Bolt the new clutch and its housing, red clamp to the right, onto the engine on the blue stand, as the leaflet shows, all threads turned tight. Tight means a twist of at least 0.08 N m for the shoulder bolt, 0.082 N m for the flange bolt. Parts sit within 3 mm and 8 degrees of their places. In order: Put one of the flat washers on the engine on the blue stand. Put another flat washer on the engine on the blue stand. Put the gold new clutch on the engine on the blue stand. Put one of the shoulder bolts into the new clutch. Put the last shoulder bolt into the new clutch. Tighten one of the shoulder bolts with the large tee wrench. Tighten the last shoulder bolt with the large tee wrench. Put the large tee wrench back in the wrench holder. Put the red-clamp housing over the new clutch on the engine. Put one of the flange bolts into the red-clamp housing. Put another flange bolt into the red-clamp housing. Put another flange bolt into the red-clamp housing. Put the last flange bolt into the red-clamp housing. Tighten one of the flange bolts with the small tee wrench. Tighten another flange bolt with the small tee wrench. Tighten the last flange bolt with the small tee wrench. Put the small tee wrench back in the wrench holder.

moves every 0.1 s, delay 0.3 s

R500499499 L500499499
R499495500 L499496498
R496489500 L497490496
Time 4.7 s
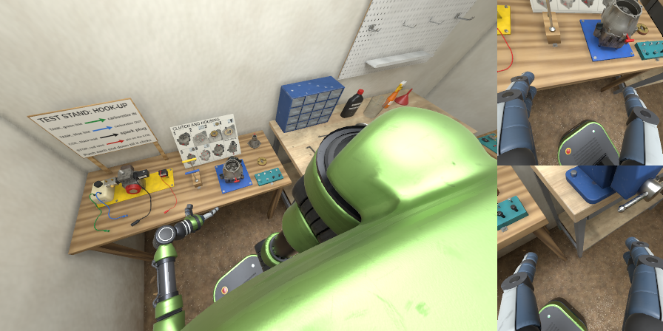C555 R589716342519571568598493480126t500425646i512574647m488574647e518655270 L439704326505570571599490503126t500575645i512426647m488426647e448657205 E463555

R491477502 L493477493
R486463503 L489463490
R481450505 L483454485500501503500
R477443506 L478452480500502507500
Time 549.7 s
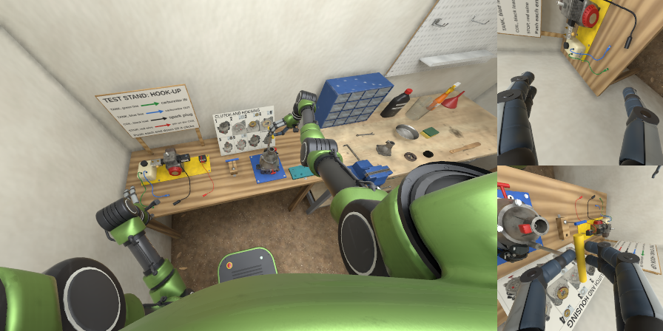C558 R531672412422559479443419485012t500485645i512514646m488514646e557614335 L383671310453565560539576449126t500575645i512426647m488426647e451655222 E488558

R498500497500517500500t500522488i500481491m500480491
R497501495500532500500t500524486i500479490m500478490
R495500493501545500500t500524486i500479490m500478489
R493500492500556500500t500523487
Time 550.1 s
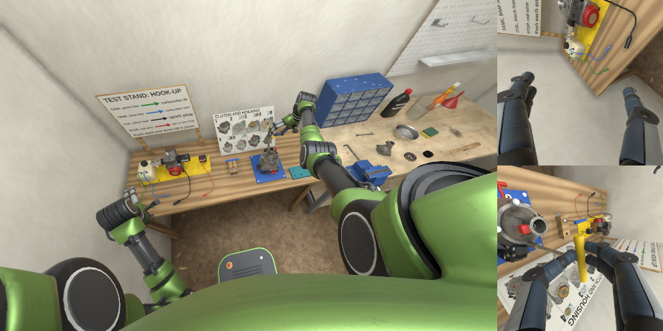C558 R531672412421559485442419489008t500488644i512513646m488513646e557619332 L383671310453565560539576449126t500575645i512426647m488426647e451655222 E488558

R491500493500563500500i500478490
R490500495500568501500
R489500498501570501500
R490500500501570501500
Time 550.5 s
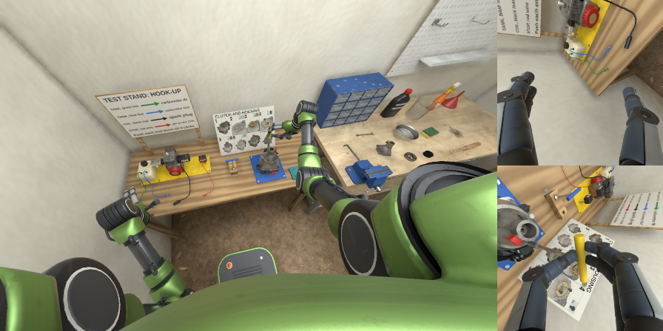C558 R529673412426559532445420523008t500489644i512513646m488513646e553638312 L383671310453565560539576449126t500575645i512426647m488426647e451655222 E488558

R490500502501571501500
R492500504501571501500
R493500505501571500500
R495500507501571500500
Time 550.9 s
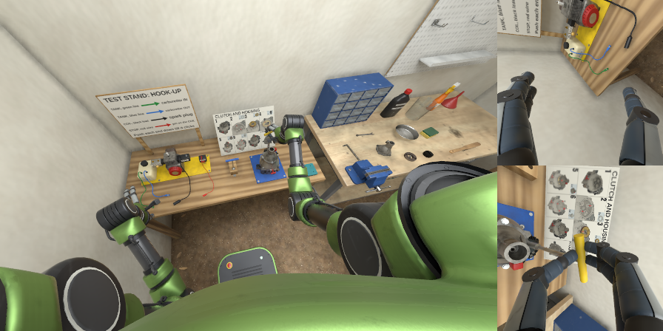C558 R527673413465559573473419552008t500489644i512513646m488513646e548646299 L383671310453565560539576449126t500575645i512426647m488426647e451655223 E488558

R496500508500571500500
R498500508501568501500
R500500508501565501500
R502500506501559500500
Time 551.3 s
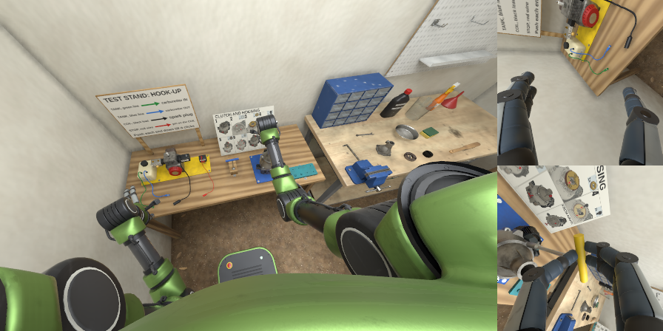C558 R526673416530558576521419554008t500489644i512513646m488513646e538645300 L383671311453565560539576449126t500575645i512426647m488426647e451655223 E488558

R503499504500548500500
R503499501500535501500t500514494i500486495m500486495
Rt500502499i500498499m500497499
Rt500499500i500501500m500501500
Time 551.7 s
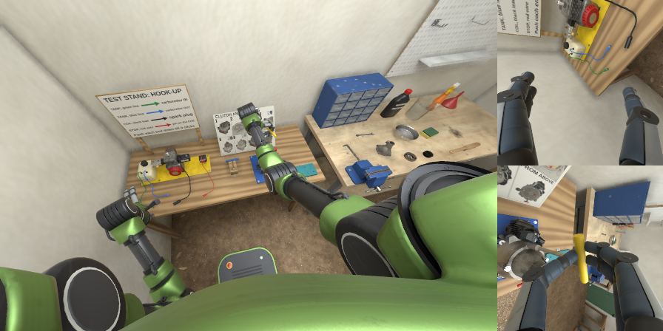C558 R527673418574557536551418525008t500489644i512513646m488514646e527630319 L383671310453565560539576449126t500575645i512426647m488426647e451655222 E488558

R502499498500502501500t500498500i500502500m500502500
Rt500497500i500503500m500503500
hold
hold
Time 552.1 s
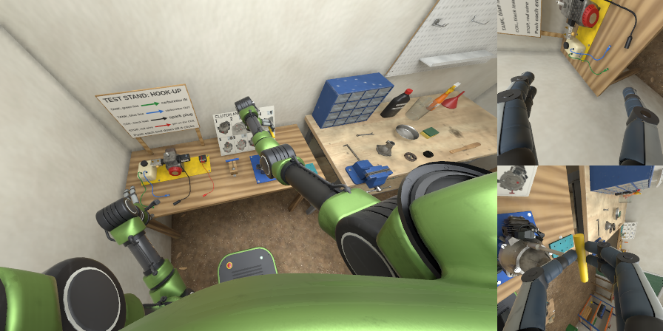C558 R528673417580558518556418513011t500487644i512515646m488515647e523617328 L383671310453565560539576449126t500575645i512426647m488426647e451655222 E488558

Rt500498500i500502500m500501500
Rt500497501m500501500
Rt500497501
Rt500497501m500501500
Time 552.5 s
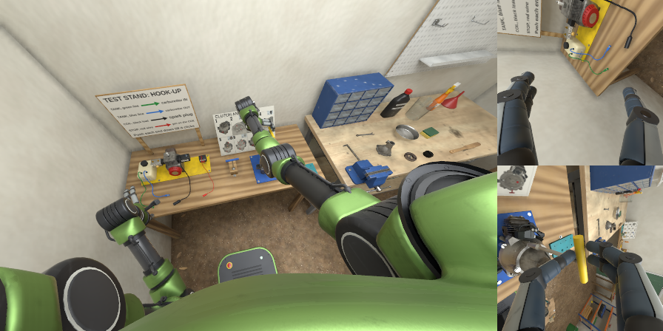C558 R528673418580558517557419513016t500484644i512517646m488518647e523617329 L383671310453565560539576449126t500575645i512426647m488426647e451655222 E488558

R500498498
R498496498
R494491497500499500500
R492484496500496500500
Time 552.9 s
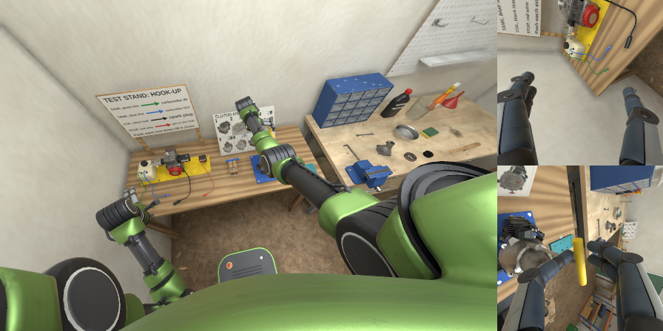C558 R528673418579558517557419513020t500481645i512518646m488519647e523617329 L383671310453565560539576449126t500575645i512426647m488426647e451655222 E488558

R493476495500490500500
R495472493500481500500
R498476490500466500500
R501484486500452500500
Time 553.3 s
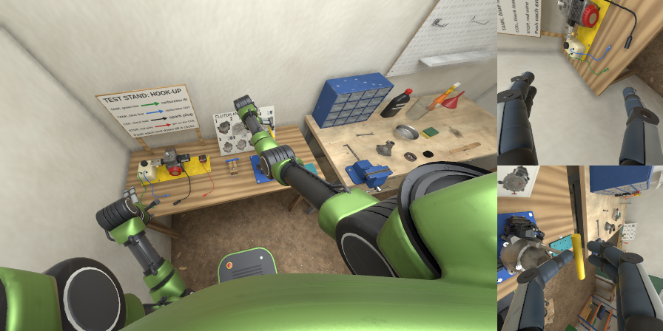C558 R526669417579558520556419514021t500480645i512518646m488519647e523618328 L383671310453565560539576449126t500575645i512426647m488426647e451655222 E488558

R504492484500441499500
R507496484500435499500
R510499485500431499500
R512500487500430499500
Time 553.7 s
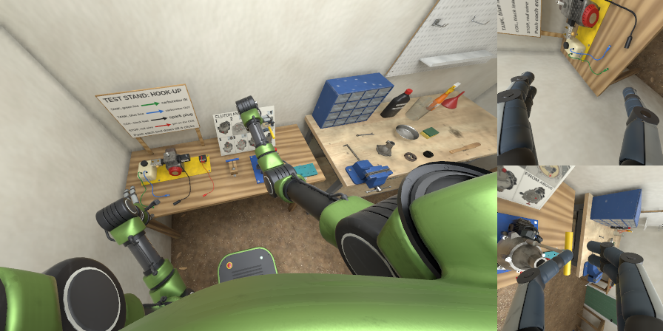C558 R524662415564559550547419536021t500480645i512518646m488519647e527631317 L383671310453565560539576449126t500575645i512426647m488426647e452655222 E488558

R513500489500430499500
R514499492500430500500
R515499495500430500500
R515499498500429500500
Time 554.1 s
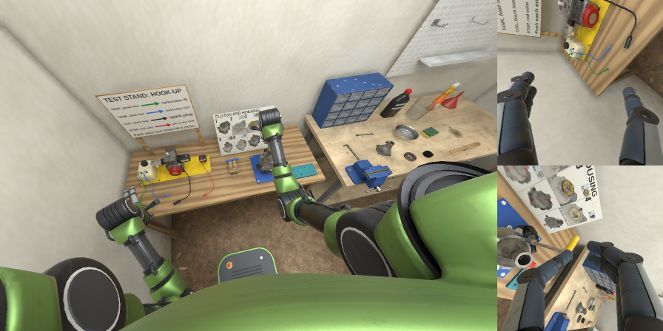C558 R526662412509559580506419559021t500480645i512518646m488519647e539645300 L383671310453565560539576449126t500575645i512426647m488426647e451655222 E488558

R515499501500429500500
R515498504500430500500
R514498506500431500500
R512498507500435500500
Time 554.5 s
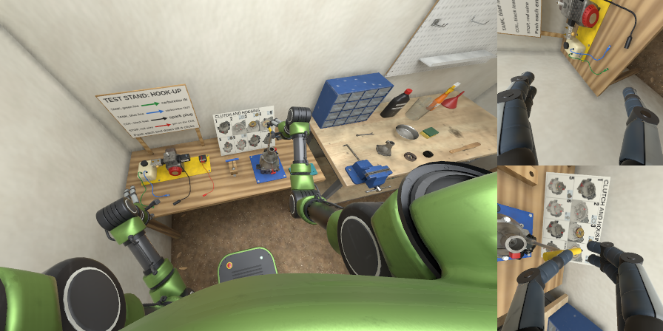C558 R529662410448559561461419545021t500480645i512518646m488519647e549645301 L383671310453565560539576449126t500575645i512426647m488426647e451655222 E488558

R508498506500446500500
R505498504500459500500
R502498501500476499500
hold
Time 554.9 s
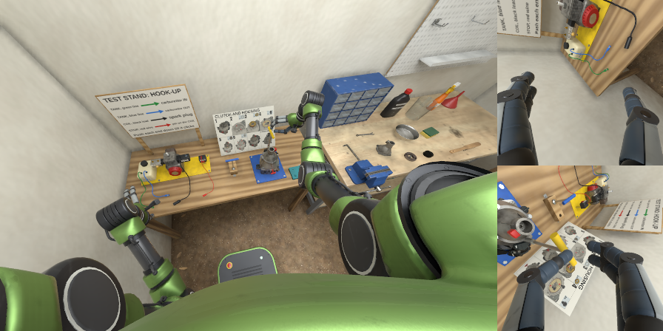C558 R533662412419559506441419504021t500480645i512518646m488519647e557630321 L383671310453565560539576449126t500575645i512426647m488426647e451655222 E488558

hold
hold
hold
R499508499500499500500
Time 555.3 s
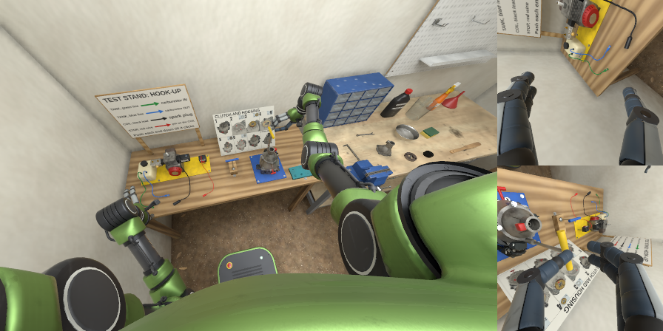C558 R534662412421559482442419488021t500480645i512518646m488519647e558617333 L383671310453565560539576449126t500575645i512426647m488426647e451655221 E488558

R499516499500498501500
R498522499500497501500
R497523498501497500500t500504500i500496500m500495500
R494520497501498500500
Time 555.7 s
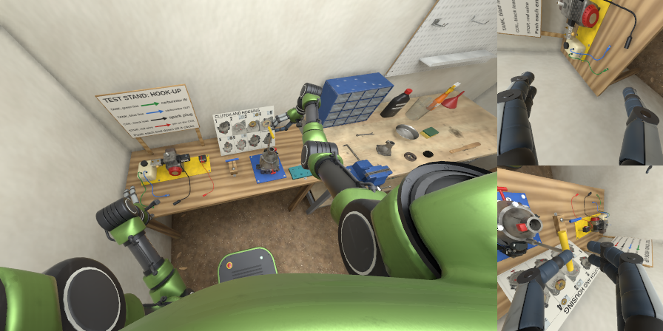C558 R534663412421559482442419487021t500480645i512518646m488519647e558617334 L383671310453565560539576449126t500575645i512426647m488426647e451655222 E488558

R492516496t500505500i500496500m500495500
R493509497t500505500i500495500m500495500
Rt500505500m500495500
Rt500501500i500499500m500498499
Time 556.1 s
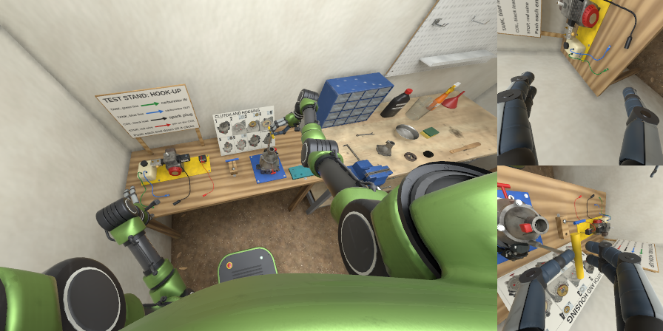C558 R532671412421558480444419485014t500484645i512515646m488515647e557615334 L383671310453565560539576449126t500575645i512426647m488426647e451655222 E488558

R499500498500501500500t500509496i500492497m500490496
R499501498500507500500t500519490i500484493m500482492
R498501497500517500500t500525485i500478489m500477489
R497501495500532500500
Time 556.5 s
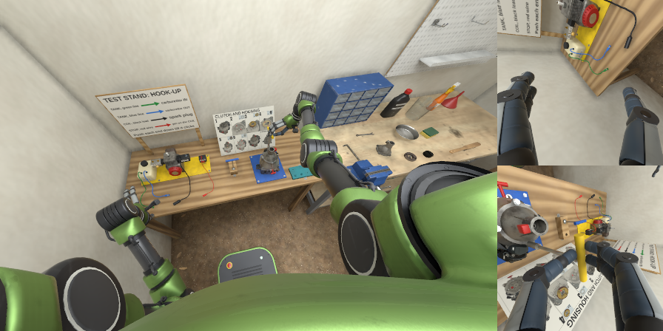C558 R531672412421558480444419485010t500487645i512514647m488514647e557615335 L383671310453565560539576449126t500575645i512426647m488426647e451655222 E488558

R495500493500545500500i500478490m500476489
R493500492500556500500t500523487
R491501493500563500500
R490501495500568501500
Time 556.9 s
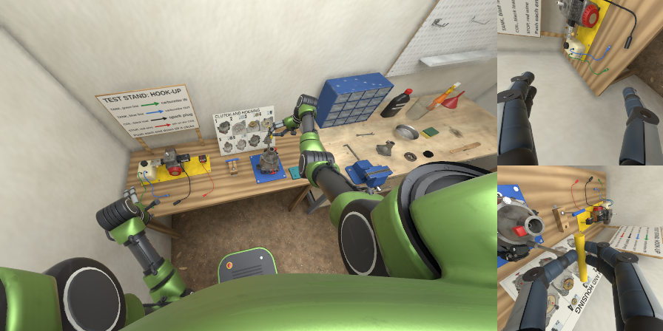C558 R530673412419559498441419498007t500489644i512513646m488513647e557623328 L383671310453565560539576449126t500575645i512426647m488426647e451655222 E488558

R489501497500570501500
R490501500500571501500
R491500502500571501500
R492500504500571501500
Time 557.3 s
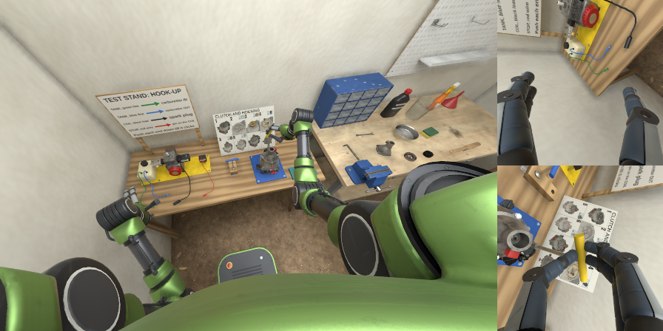C558 R528673412439559553455419537007t500489644i512513646m488513647e552642307 L383671310453565560539576449126t500575645i512426647m488426647e451655222 E488558

R493500505500571501500
R495500507500571501500
R497501507500571500500
R498500507500569500500
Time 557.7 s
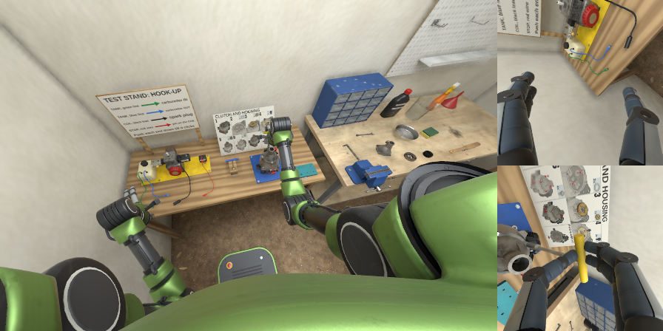C558 R526673414497558581497419558007t500489644i512513646m488513647e544647297 L383671311453565560539576449126t500575645i512426647m488426647e451655223 E488558

R500500507500566500500
R501500506500559501500
R503499504500548501500
R503499502500534501500t500514494i500486495m500485494
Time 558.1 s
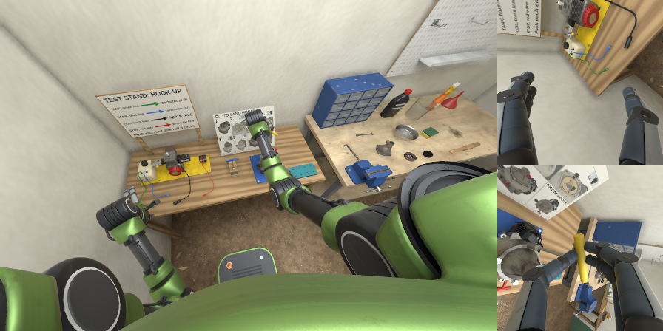C558 R527673417562558552544419537007t500489644i512513646m488513647e529635314 L383671310453565560539576449126t500575645i512426647m488426647e451655223 E488558

R503499500500519501500t500503499i500498499m500497499
Rt500499500i500501500m500501500
Rt500498500i500502500m500502500
Rt500497500i500503500m500503500
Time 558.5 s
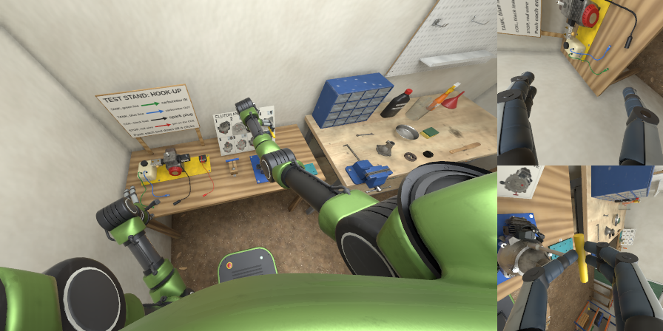C558 R528673418579558521556418515008t500488644i512513646m488514647e524620326 L383671310453565560539576449126t500575645i512426647m488426647e451655222 E488558

Rt500497500i500503500m500503500
hold
Rt500497500m500502500
Rt500497501i500501500
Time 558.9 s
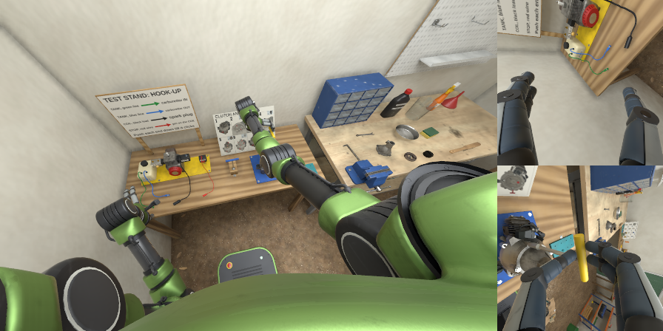C558 R528673418579558518557419513015t500485644i512517646m488517647e523617329 L383671310453565560539576449126t500575645i512426647m488426647e451655222 E488558

Rt500497501
Ri500501500
Rt500498500
hold
R500499498t500499500
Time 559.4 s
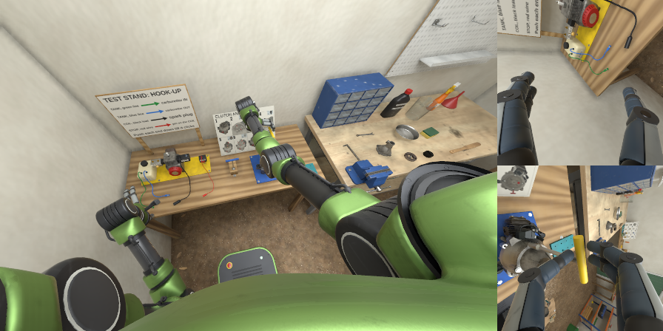C558 R528673418579559518557419513020t500482645i512518646m488519647e523617329 L383671310453565560539576449126t500575645i512426647m488426647e451655222 E488558

R498496498
R494491497500499500500
R492484496500496500500
R493475495500490500500
R495472493501481500500
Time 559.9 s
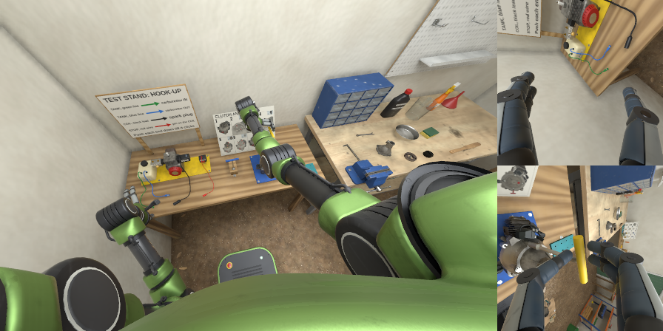C558 R528673417579559518557419513022t500480645i512519647m488519647e523617329 L383671310453565560539576449126t500575645i512426647m488426647e451655222 E488558

R498476490501466500500
R501485486500453499500
R504492484500441499500
R507496484500434499500
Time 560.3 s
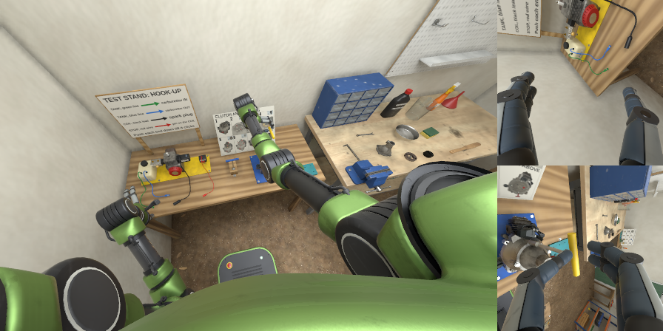C558 R525665416575559529555419521022t500480645i512519647m488519647e525626321 L383671310453565560539576449126t500575645i512426647m488426647e451655222 E488558

R510499485500431499500
R512499487500430499500
R513500489501430499500
R514499492501430500500
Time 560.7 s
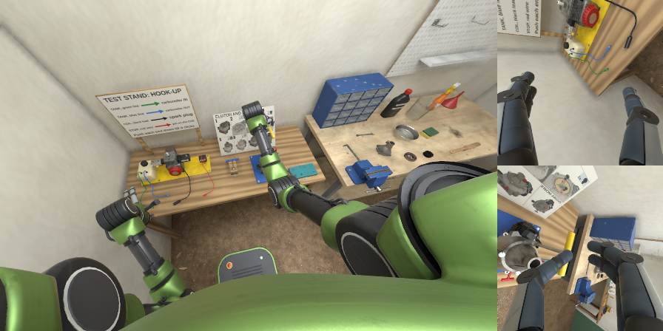C558 R525662414547559566535419547022t500480645i512519647m488519647e532640307 L383671310453565560539576449126t500575645i512426647m488426647e451655222 E488558

R515499495501430500500
R515499498500430500500
R515499501500429500500
R515499503500430500500
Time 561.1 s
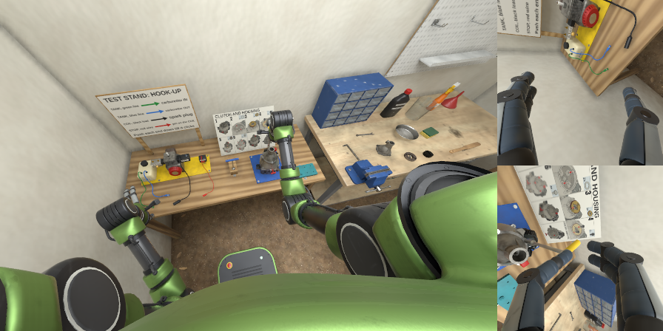C558 R527662411484559579489419558022t500480645i512519647m488519647e544647297 L383671310453565560539576449126t500575645i512426647m488426647e451655222 E488558

R514498506501431500500
R512498507501435500500
R508497507501445500500
R505498504500459499500
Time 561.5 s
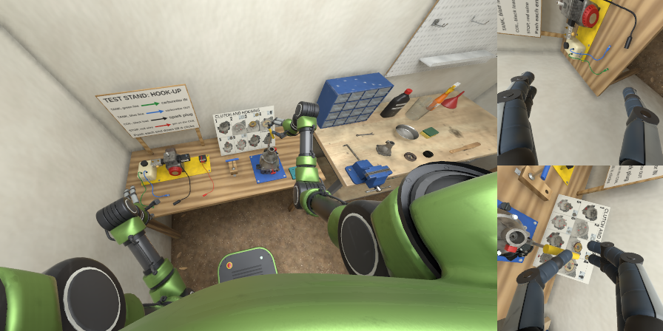C558 R530662411431559542450419531022t500480645i512519647m488519647e553640310 L383671310453565560539576449126t500575645i512426647m488426647e451655222 E488558

R502498501500476499500
hold
R500499497
hold
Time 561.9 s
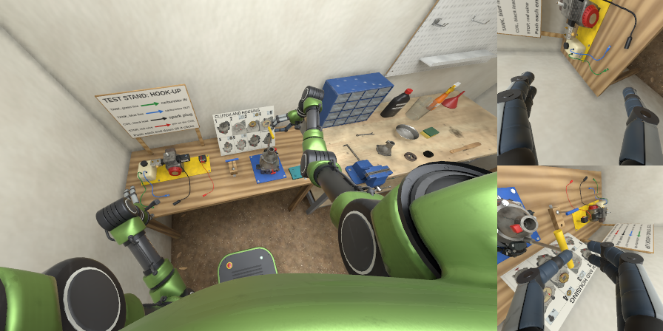C558 R533662412419558490443418493022t500480645i512519647m488519647e558621330 L383671310453565560539576449126t500575645i512426647m488426647e451655222 E488558

hold
R499507499500499499500
R499515499
R498522499500497499500
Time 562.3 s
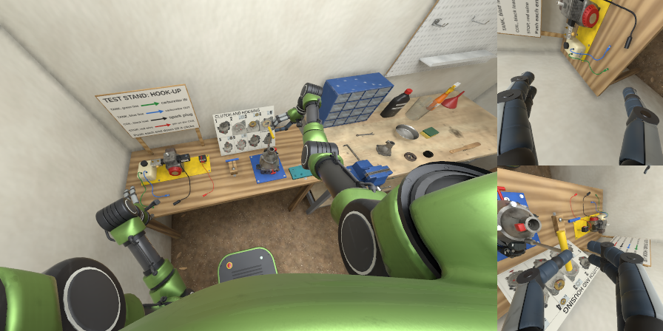C558 R534662412421558482443419487022t500480645i512519647m488519647e558617333 L383671310453565560539576449126t500575645i512426647m488426647e451655222 E488558

R497524498t500504500i500496500m500495499
R494520497501498500500t500505500i500495500m500494499
R492515496i500495500m500494500
R493509496t500505500i500495500m500495500
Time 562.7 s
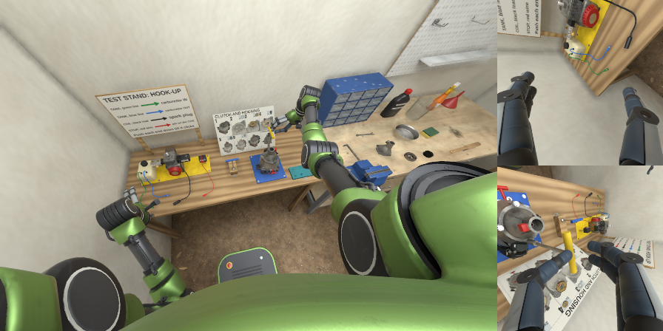C558 R534667412422559481443419486022t500480645i512519647m488519647e558615334 L383671310453565560539576449126t500575645i512426647m488426647e451655222 E488558

Rt500505500i500495500m500495500
R498501498t500501500i500499500m500499500
R499501499500501499500t500509496i500491496m500490496
R499501498500508500500t500518490i500483492m500482492
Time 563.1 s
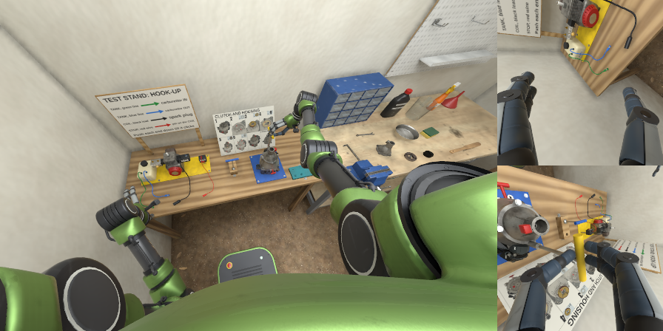C558 R531672411422559480443419485012t500485645i512514647m488514647e557616334 L383671310453565560539576449126t500575645i512426647m488426647e451655222 E488558

R498501497500517500500t500525485i500477489m500476488
R497501495500532500500t500524486m500477489
R495501493500544500500t500523487
R493501492500556500500
